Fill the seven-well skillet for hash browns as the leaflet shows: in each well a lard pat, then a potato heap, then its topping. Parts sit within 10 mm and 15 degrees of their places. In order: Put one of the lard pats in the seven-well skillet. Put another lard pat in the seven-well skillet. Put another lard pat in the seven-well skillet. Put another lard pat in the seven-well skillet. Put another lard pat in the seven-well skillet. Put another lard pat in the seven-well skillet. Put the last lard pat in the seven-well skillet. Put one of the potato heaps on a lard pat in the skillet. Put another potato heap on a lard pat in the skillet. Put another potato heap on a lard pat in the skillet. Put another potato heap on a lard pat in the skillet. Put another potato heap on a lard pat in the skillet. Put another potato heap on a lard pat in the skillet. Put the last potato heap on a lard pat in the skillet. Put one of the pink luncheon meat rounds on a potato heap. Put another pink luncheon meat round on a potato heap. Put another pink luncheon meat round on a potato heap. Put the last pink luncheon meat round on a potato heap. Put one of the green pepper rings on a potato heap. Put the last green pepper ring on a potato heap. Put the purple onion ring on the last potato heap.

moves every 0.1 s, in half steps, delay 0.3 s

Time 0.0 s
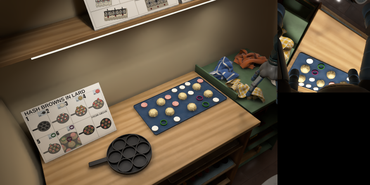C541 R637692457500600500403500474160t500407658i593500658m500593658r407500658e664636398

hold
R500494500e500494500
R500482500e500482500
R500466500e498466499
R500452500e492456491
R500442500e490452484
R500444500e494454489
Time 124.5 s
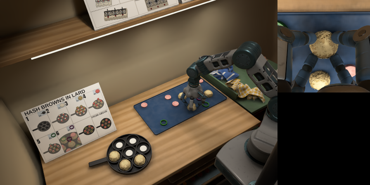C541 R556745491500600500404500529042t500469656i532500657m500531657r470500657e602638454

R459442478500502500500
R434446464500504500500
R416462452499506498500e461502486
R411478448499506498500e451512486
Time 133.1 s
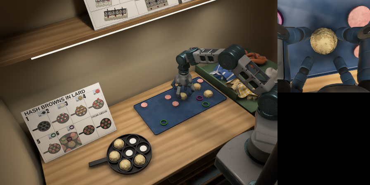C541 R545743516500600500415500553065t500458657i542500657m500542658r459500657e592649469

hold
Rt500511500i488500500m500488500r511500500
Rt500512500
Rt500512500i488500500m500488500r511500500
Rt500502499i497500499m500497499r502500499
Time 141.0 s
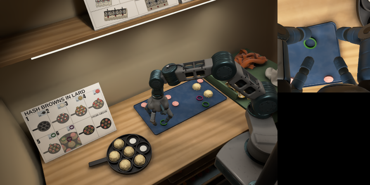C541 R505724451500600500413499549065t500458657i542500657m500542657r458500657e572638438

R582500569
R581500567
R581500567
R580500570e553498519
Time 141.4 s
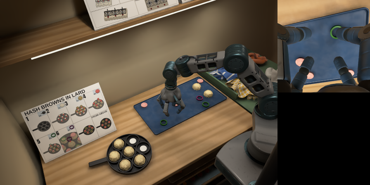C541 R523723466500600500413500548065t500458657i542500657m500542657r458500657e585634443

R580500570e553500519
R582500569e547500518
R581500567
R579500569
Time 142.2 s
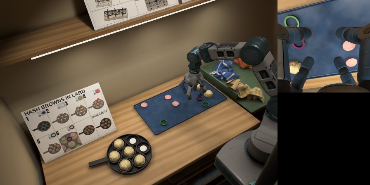C541 R558723495500600500412500548065t500458657i542500657m500542657r458500657e607631451

R568508560
R555512549e522518521
R539514534
R524512520
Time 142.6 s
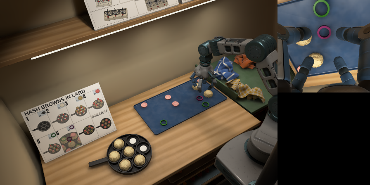C541 R575724510500600500412500548065t500458657i542500657m500542657r458500657e615632456

R510508510
hold
hold
hold
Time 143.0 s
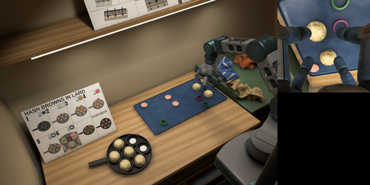C541 R582727516500600500412500548065t500458657i542500657m500542657r458500657e618635460

R511516505
R520536508
R523556508
R516564505
R508560501
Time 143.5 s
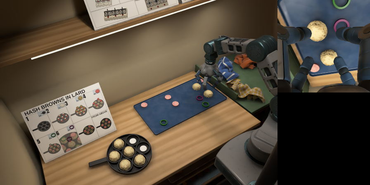C541 R583728517500600500412500548066t500458657i542500657m500542657r458500657e619635460

R503548500
R500530500
R500516500
hold
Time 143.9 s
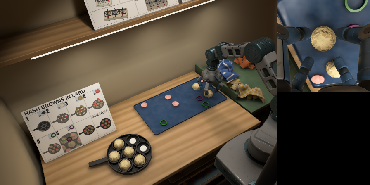C541 R587741518500600500412500548066t500458657i542500657m500542657r458500657e618639464

hold
Rt500505500i495500500m500494500r505500500
Rt500511500i489500500m500488500r511500500
Rt500511500i489500500m500488500
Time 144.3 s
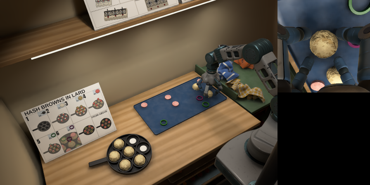C541 R587745518500600500412500548066t500458657i542500657m500542657r458500657e618641465

Rt500510500i489500500m500489500r510500500
Rt500502499i496500499m500496499r503500499
Rt500504498i493500497m500492497r506500498
Rt500507496i488500494m500487493r511500495
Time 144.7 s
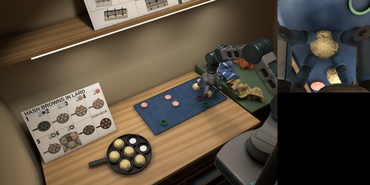C541 R587745518500600500412500548046t500468657i533500657m500532658r468500657e618641465

Ri488500495m500487494r510500496
Rm500488495
hold
hold
R500492500
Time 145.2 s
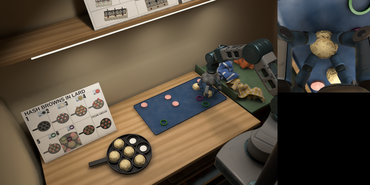C541 R587745518500600500412500548043t500469656i531500656m500531657r471500656e618641465

R497480500
R495462496
R487446489
R468440469
R447446450e489474461
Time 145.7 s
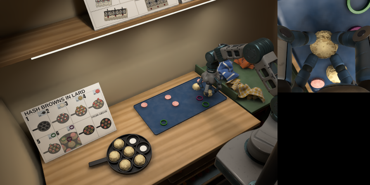C541 R586742518500600500413500548043t500469656i531500656m500531657r471500656e618640465

R432462436e479484464
R426478432500502500500
R422490430
R422496430
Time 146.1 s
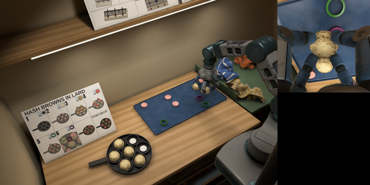C541 R578730510500600501412500548043t500469656i531500656m500531657r471500656e617634458

R424500429497500500500
R422500430
R422500430500502500500
R423500427e461504476
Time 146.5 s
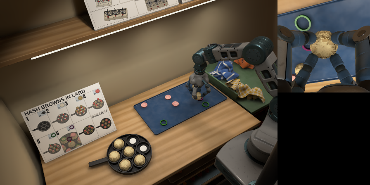C541 R562728495500600501413500549043t500469656i531500656m500531657r471500656e611632452

R424500429e458510479
R422498430498500501500
R422500430
R422502430
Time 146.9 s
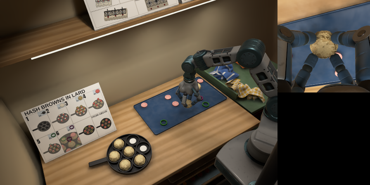C541 R545729480500600501414500550043t500469656i531500656m500531657r471500656e602631447

R422500430500502500500
R424498429
R424500429
R422500430e445524478
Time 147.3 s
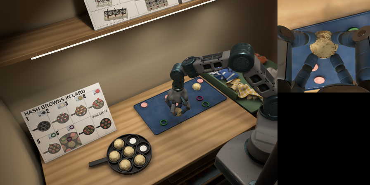C541 R528729465500600500414500551043t500469656i531500656m500531657r471500656e591633443

R422500430
R424500429498502501500
R422498430
R422500430
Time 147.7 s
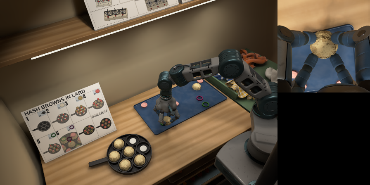C541 R511729449501600500414501551043t500469656i531500656m500531657r471500656e579636439

R424502429501500502500
R425504431
R434510439e445532471
R447516450
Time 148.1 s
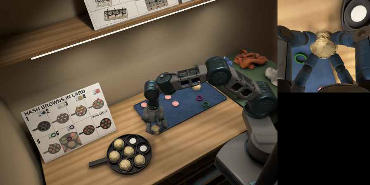C541 R495729434501600499415501552043t500469656i531500656m500531657r471500656e565641434

R467518467
R479516481
R490510493
hold
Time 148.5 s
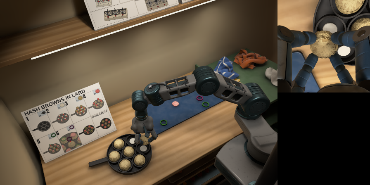C541 R482731422501600500415500552043t500469656i531500656m500531657r471500656e552647427

hold
R503500500500502500500
hold
R500500500500500500500
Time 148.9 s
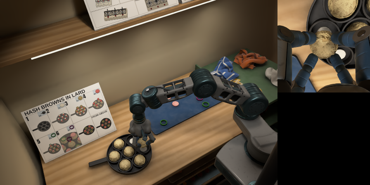C541 R480733420500600500415500552043t500469656i531500656m500531657r471500656e549649426

R500502500
R498514497
R496528495
R496536498
R498536501
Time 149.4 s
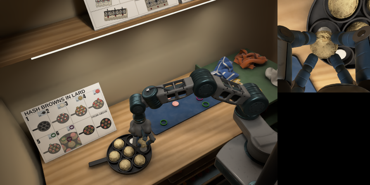C541 R480733420500600500415500553043t500469656i531500656m500531657r471500656e549649426

R501526502
R500516500t500504499i492499497m501491497r507499498
Rt500501500i497500499m500497499r502500499
Rt500499500i501500500m500501500r499500500
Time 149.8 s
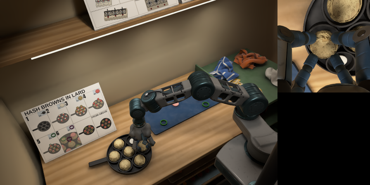C541 R479740420500600500415500553043t500469656i531500656m500531657r471500656e547652426

Rt500497500i503500500m500503500r497500500
Ri503500500m500503500r497500500
hold
Rt500498500i503500500m500503500r497500500
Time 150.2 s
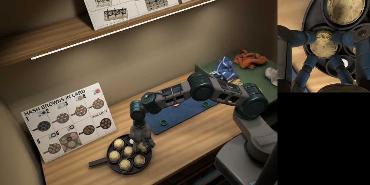C541 R479742420500600500415500553045t500468656i532500657m500532657r469500656e547653426

Rt500498501r496500501
Rt500498501i502500501m500502501
Rt500498501m500502501
hold
Ri501500500m500501500r499500500
hold
R500498500
R500488500
R501474502t500495500i504500500m500505500r495500500
R506454505
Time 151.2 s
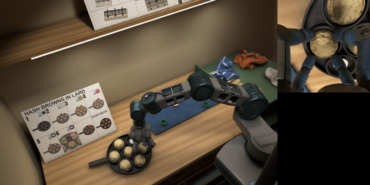C541 R479742420500600500415500553056t500463658i537500657m500537658r463500657e547653426

R512440513
R529436536i502500500m500501500
R545444559e554470530
R558460574
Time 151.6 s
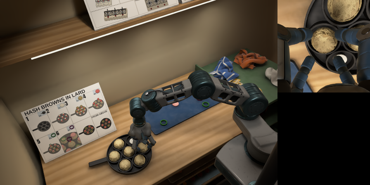C541 R480737420500600500415500553063t500459658i540500657m500541658r460500657e549650426

R563474580500502500500
R564488582
R565494586
R565498586
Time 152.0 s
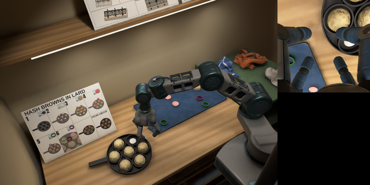C541 R488725432499600500415499553065t500458658i542500658m500542658r458500657e559643431

R564500585499502498500
R565500584
R566500585
R564500585502502499500e543498528
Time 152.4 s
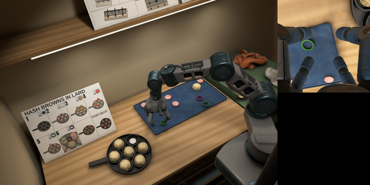C541 R502723450499600500416499554065t500458658i542500658m500542658r458500657e571638439

R564500585e544504527
R564500585
R565498586500502500500
R564500585
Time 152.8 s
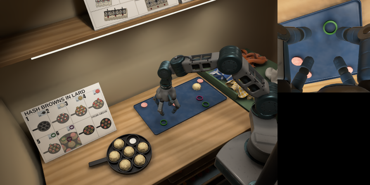C541 R516723468500600500416500555065t500458658i542500658m500542658r458500657e581636446

R564500585
R564500585
R562500586500502500500
R562500586
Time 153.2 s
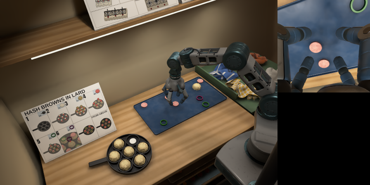C541 R530723486500600500417500555065t500458658i542500658m500542658r458500657e590636452

R564500585502502499500e524520537
R564500585
R562500586
R562502586500502500500
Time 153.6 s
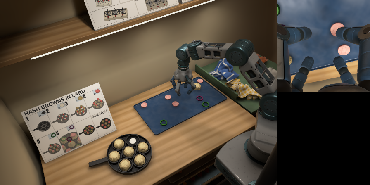C541 R544723505499600499417500556065t500458658i542500658m500542658r458500657e596637460

R561502584
R555506573
R543512560
R528516542
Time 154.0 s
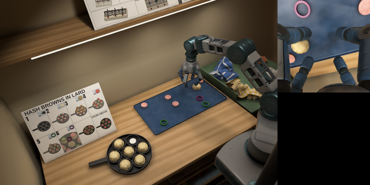C541 R557723523500600499418500557065t500458658i542500658m500542658r458500657e601642469

R518514524
R507506510
R502502503
hold
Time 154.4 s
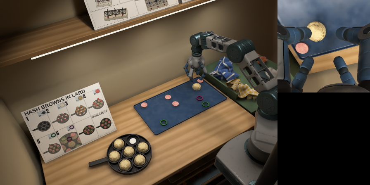C541 R567726537500600499418500557065t500458658i542500658m500542658r458500657e604646476

hold
R509518499500504500500
R518538497500508500500
R519556499500508500500
